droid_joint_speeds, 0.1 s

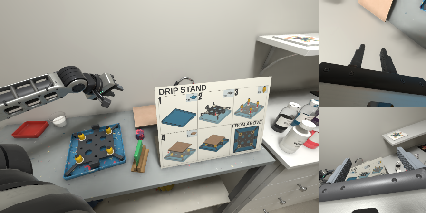R joints 102 61 -37 123 -97 76 39, 397 -179 585, 86 48 -19, 49 -87 0, 110. L joints -49 71 48 119 51 -48 78, 440 485 185, 77 15 -63, -55 65 -52, 37. Torso joints 464. Base. Head 33 38. Camera 112 47 500, 66 43 -61, 55 -84 0

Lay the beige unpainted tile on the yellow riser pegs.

[0.01, -0.01, 0.00, -0.01, 0.00, 0.01, 0.00, 0.00, -0.12, 0.00, 0.10, 0.01, 0.07, 0.03, 0.02, 0.66, -0.002, 0.000, 0.000, 0.00, 0.00, 0.00]
